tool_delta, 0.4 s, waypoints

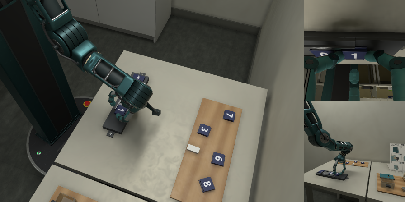R -118 815 562, -56 80 22, -68 -29 -68, 38, tips 0 -30 153, 26 15 153, -19 11 151. Camera 1606, 0 81 59, 100 0 0

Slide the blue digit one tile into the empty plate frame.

R500500499499500499504t500497500i502501500m498501500
